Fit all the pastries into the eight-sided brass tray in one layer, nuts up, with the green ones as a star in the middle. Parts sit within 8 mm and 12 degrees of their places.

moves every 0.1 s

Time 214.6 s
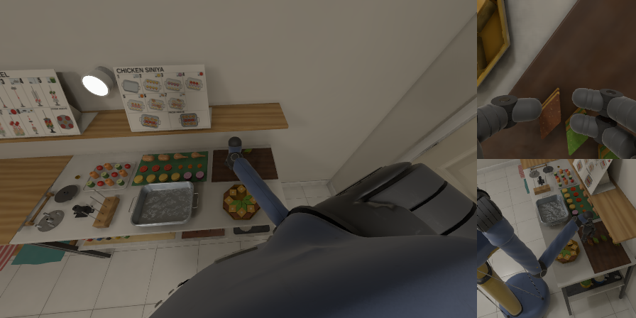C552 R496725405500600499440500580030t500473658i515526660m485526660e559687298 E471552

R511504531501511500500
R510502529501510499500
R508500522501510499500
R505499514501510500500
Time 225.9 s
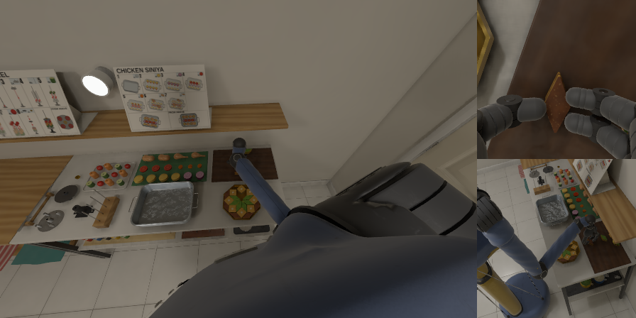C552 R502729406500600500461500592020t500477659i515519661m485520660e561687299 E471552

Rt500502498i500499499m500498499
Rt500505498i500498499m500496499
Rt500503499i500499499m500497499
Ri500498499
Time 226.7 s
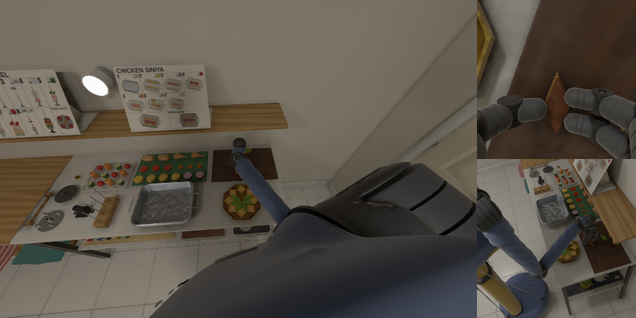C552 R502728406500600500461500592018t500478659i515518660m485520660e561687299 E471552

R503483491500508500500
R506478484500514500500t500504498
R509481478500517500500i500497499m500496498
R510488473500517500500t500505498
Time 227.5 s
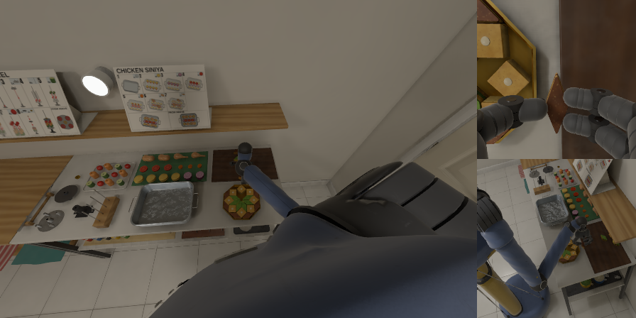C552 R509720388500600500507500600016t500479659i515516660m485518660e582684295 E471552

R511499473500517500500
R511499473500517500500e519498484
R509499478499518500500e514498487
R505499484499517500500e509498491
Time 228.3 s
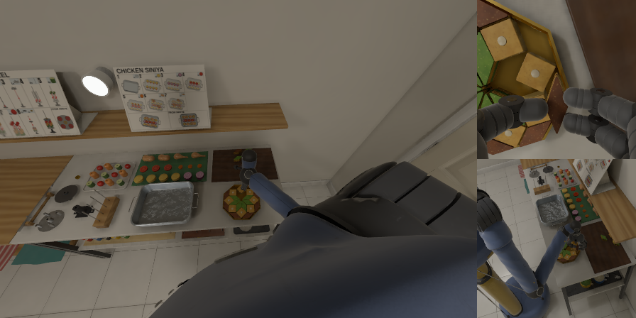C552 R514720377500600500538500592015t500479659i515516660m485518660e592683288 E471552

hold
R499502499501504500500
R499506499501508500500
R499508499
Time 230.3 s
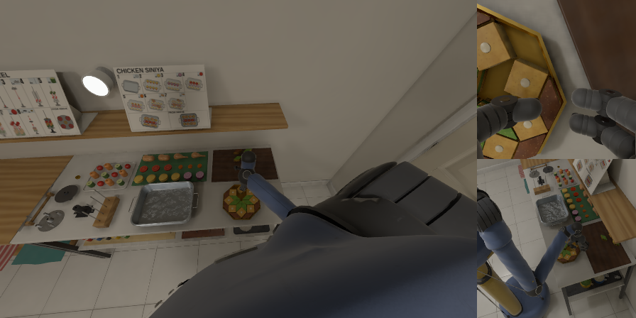C552 R513725381500600500538500592030t500473659i515525660m485525660e588684287 E471552

R489492538500483500500
R488496542500482500500
R488498542501482500500
R489499542501483500500
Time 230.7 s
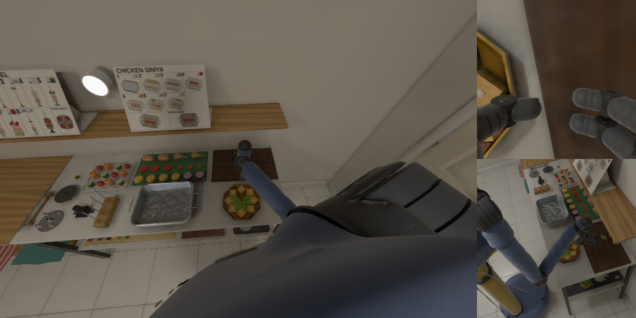C552 R509724397500600499516501599031t500472659i515526660m485526660e575685296 E471552

R489503542501483500500
R489506542501483500500
R489504542501483500500
R489500543502482500500
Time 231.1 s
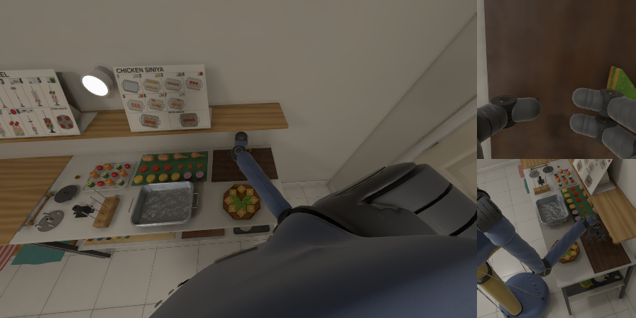C552 R504726417500600499488501599031t500472659i515526660m485526660e559685306 E471552

R488498543502482500500
R489498540502483500500
R492497531502483500500
R495498520501484500500
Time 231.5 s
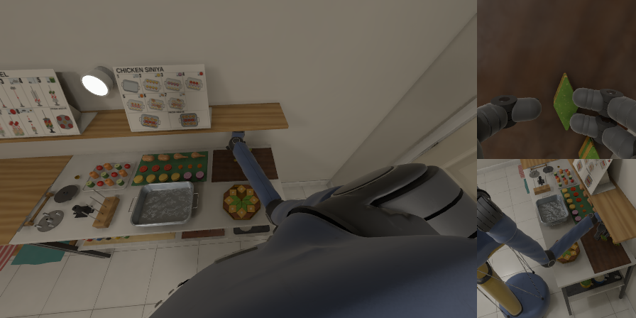C552 R500726432500600499466501594031t500472659i515526660m485526660e546682315 E471552

R497498510501490500500
R498498502502496500500
hold
R500498498
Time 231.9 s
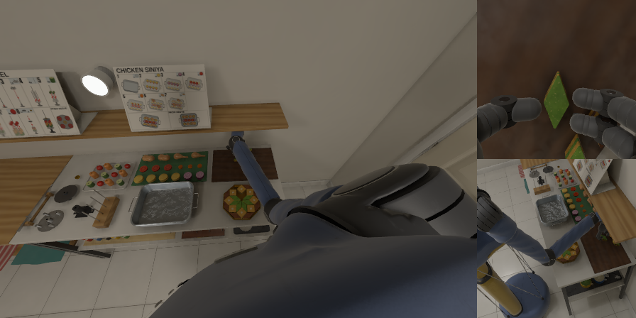C552 R499726435500600500457500590031t500472659i515526660m485526660e544681317 E471552

R500499499
R501503499
R501507499
R501505498
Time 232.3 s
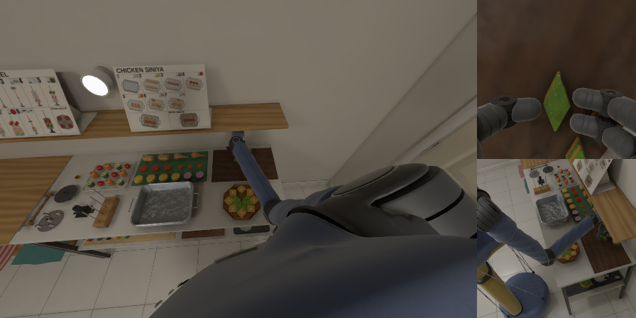C552 R500728435500600500457500590031t500472659i515526660m485526660e543681316 E471552

R500501499
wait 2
Rt500506500i500496500m500496500
Rt500507500i500495500m500495500
Ri500495500m500495500
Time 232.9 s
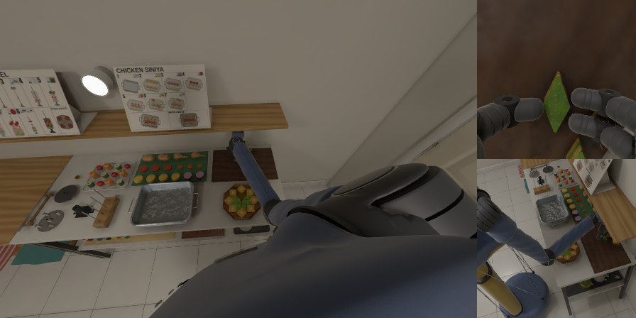C552 R500729435500600500457500590024t500477659i515523660m485523660e543682316 E471552

Rt500503500i500495500m500495500
Rt500498500i500495500m500499500
Ri500499500
Rt500500498m500499499
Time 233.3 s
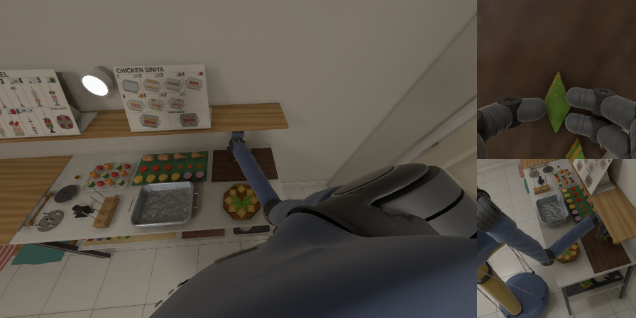C552 R500729435500600500457500590020t500477659i515519660m485521660e543682316 E471552

Rt500504498i500498499m500496499
hold
Rt500503499
hold
Rt500504499i500497499
hold
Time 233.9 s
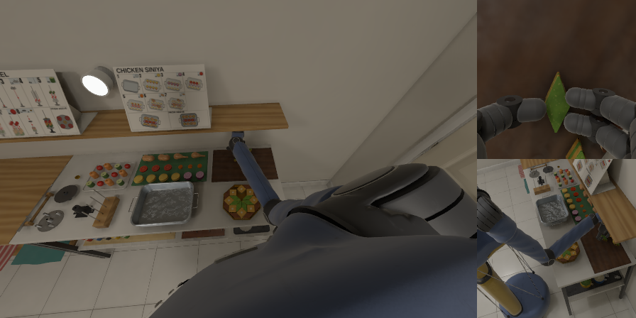C552 R500729435500600500457500590018t500478658i515519660m485520660e543682316 E471552

Rm500496499
R500498499m500496498
R500495499t500504498i500497499
R500492497i500497499m500496498
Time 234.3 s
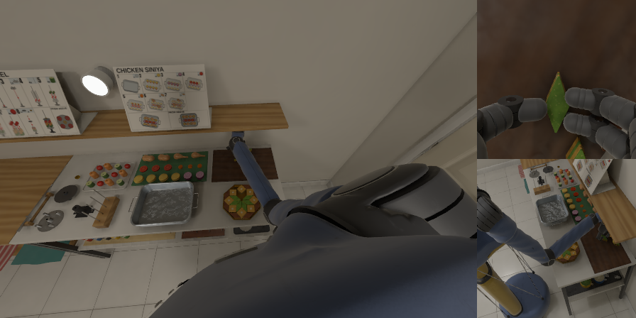C552 R500728435500600500457500590017t500479659i515518660m485519660e543682316 E471552

R501493490500497500500e505500499
R502497481500493500500i500497499
R502498474500492500500t500504498m500496498
R502498470500492500500
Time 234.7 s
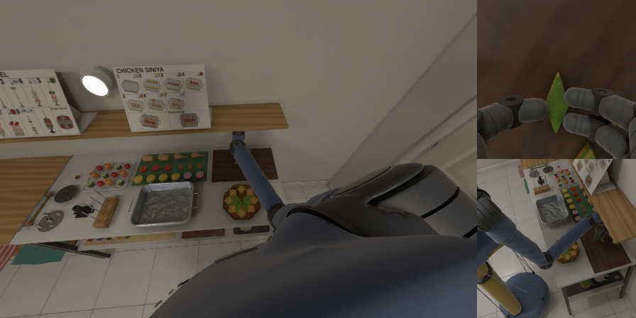C552 R501727428500600501450499587017t500479658i515518660m485519660e548683311 E471552

R503499469499492500500t500505498i500497499
R503499469499492500500
R502499469500492500500
R503498469500491500500i500496498m500495498
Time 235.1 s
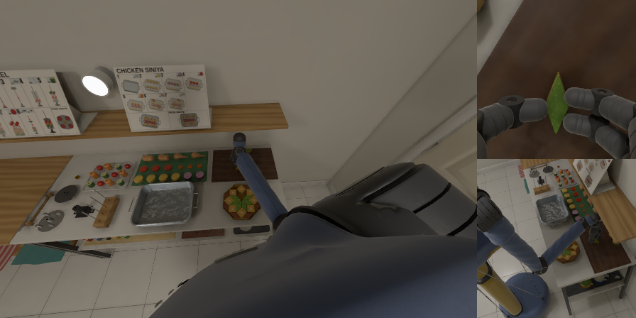C552 R502727414500600501439499579016t500480658i515518660m485519660e553687301 E471552

R503493469499491500500
R503487469499492500500
R503483469500492500500
R504483468499492500500e517502485
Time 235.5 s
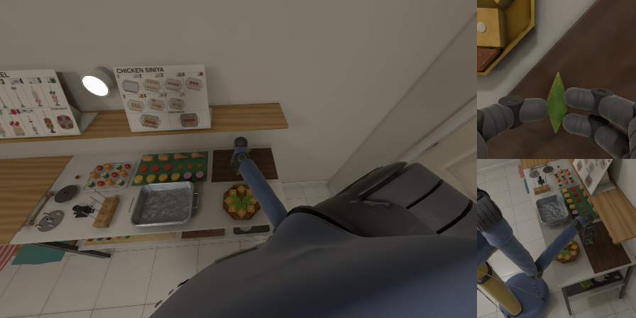C552 R504722401500600501429499571016t500479659i515517660m485518660e559689291 E471552

R503488469499492500500e515502484
R503495470499492500500
R503499469499492500500
R503499469500492500500
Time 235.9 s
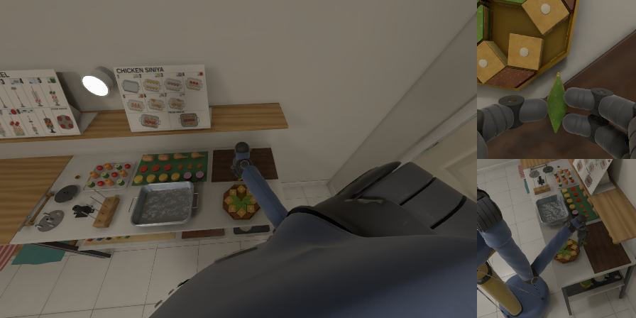C552 R505720390500600500422499563015t500479659i515517660m485518660e565690282 E471552

R503499469500492500500
R503499469500492500500
R503499469499492499500
R503499469499492499500
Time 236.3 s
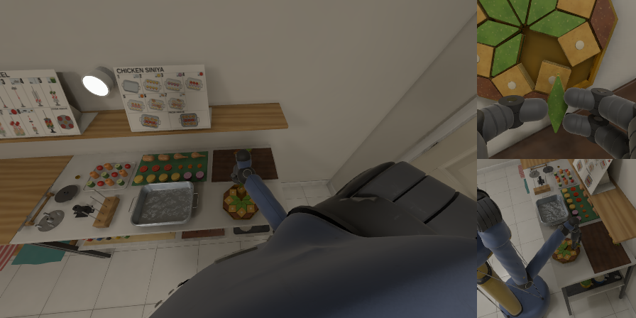C552 R506720376500600500414500552015t500479659i515517660m485518660e570690272 E471552

R503499469500492500500
R503499470500491500500
R503499475499492500500
R502499482499493500500
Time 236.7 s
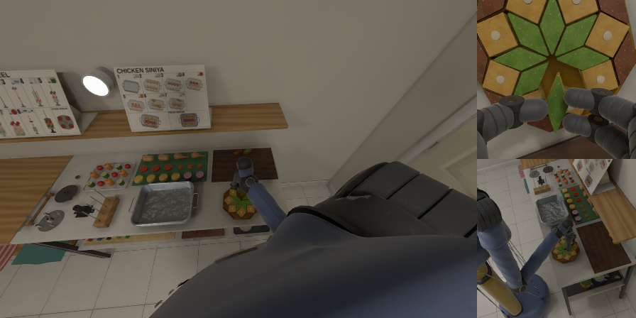C552 R508720365500600500409500541015t500479659i515517660m485518660e575689262 E471552

R500499490500495500500
hold
hold
hold
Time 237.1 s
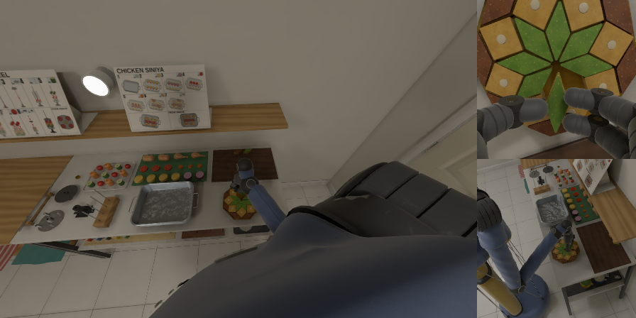C552 R508720363500600500408500538015t500479659i515517660m485518660e576689260 E471552

R501503498500502500500
R503508498500504500500t500506497i500497499m500496499
R502510498
R500510499e499500496
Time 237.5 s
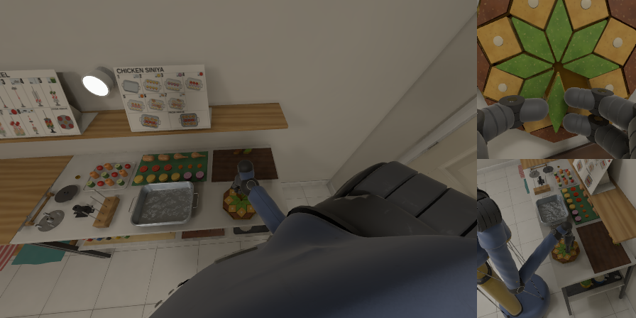C552 R509723363500600500409500541015t500480659i515517660m485518660e575689258 E471552

R500510499e498500497
R500510499e497500496
R500507499
R500504500
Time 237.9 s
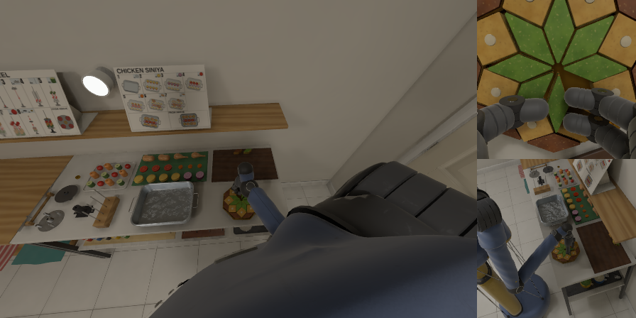C552 R509728363500600500409500541015t500480658i515517660m485518661e575689257 E471552

hold
R500500499
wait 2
R500498499t500503498i500497499m500496498
R500497499t500501499i500499499m500499499
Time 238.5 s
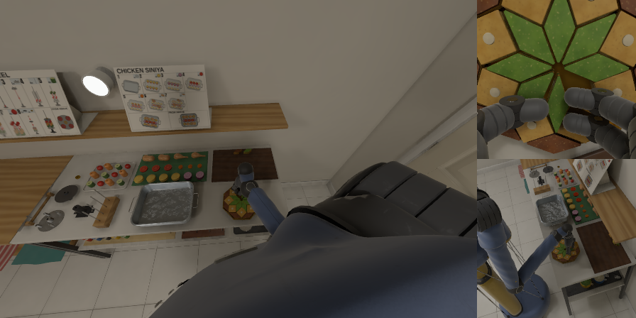C552 R509728363500600500409500541015t500480658i515517660m485518661e575689257 E471552

Rt500499500i500501500m500501500
R499497498t500498500i500503500m500503500
R499494498t500496500i500504500m500504500
R499491501t500493500i500508500m500507500
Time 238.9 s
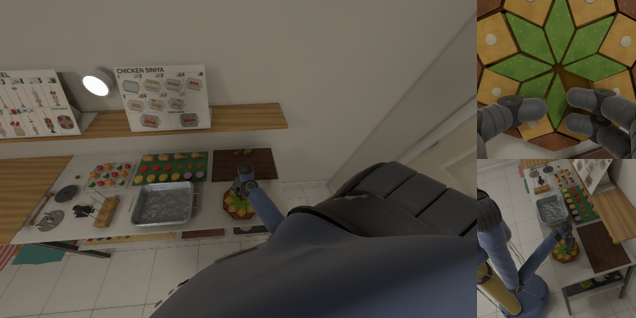C552 R509727363500600500409500541021t500477658i515520660m485521661e575689257 E471552

R498489515500504500500
R496489529500508500500
R495492539500509500500
R494497543500509500500
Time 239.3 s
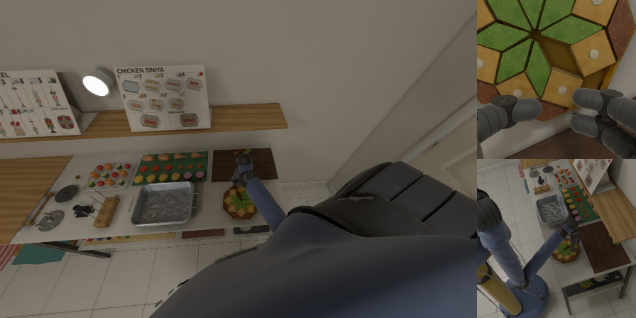C552 R508724376500600500414500551031t500473658i515526660m485526661e571690267 E471552

R494498544500510500500
R494498544501510500500
R494497544501509500500e483498539
R494498544501509500500
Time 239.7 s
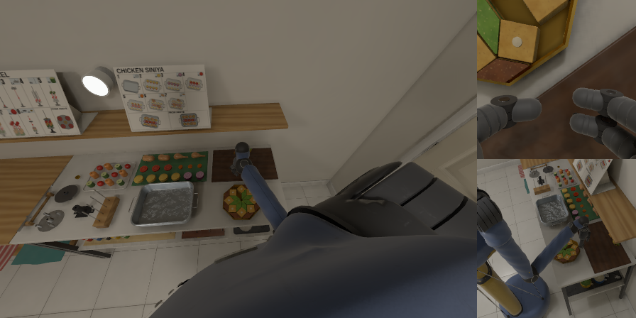C552 R505724396500600500422500562031t500473658i515526660m485526661e562690283 E471552

R495502544501509500500
R495506544501509500500
R494504544501509500500
R494501544501510500500
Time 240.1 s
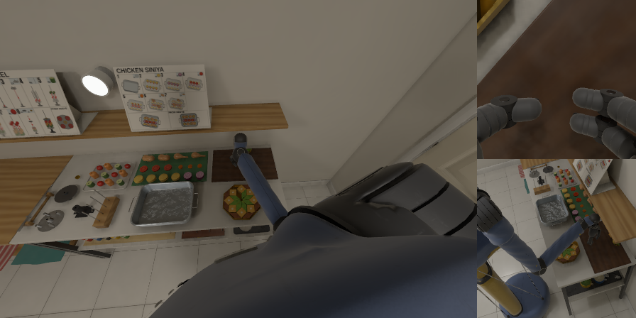C552 R503726412500600499430500571031t500473658i515526660m485526661e553687298 E471552

R494499544501510500500
R495498544501509500500
R495497544501509500500
R495497544502509499500
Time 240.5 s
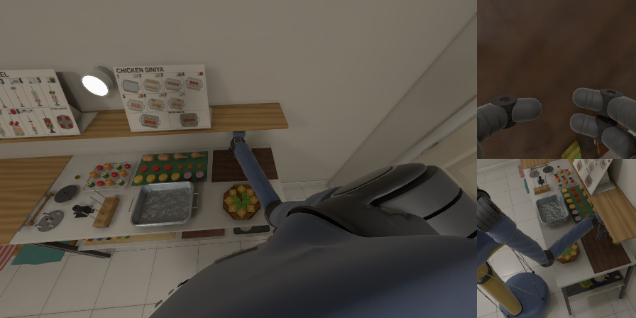C552 R501726432500600499441501580031t500473658i515526660m485526661e544682314 E471552

R495497544502509499500
R495498542501509500500
R495498533501510500500
R497497521502509500500
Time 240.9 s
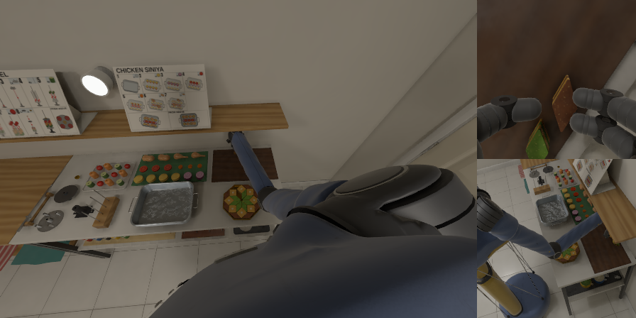C552 R499726450500600499454501589031t500473658i515526660m485526661e537675328 E471552

R499497509502505500500
hold
hold
hold
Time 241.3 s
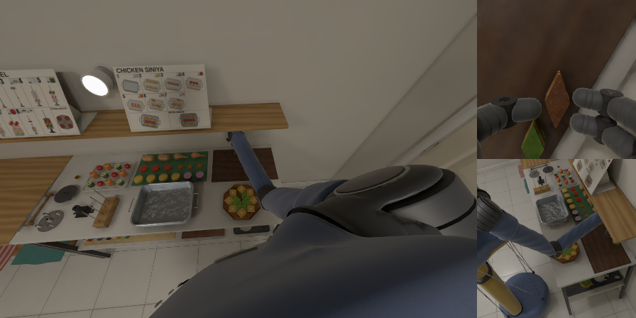C552 R499726452500600500457500590031t500473658i515526660m485526661e536674330 E471552

hold
hold
R499499499
hold
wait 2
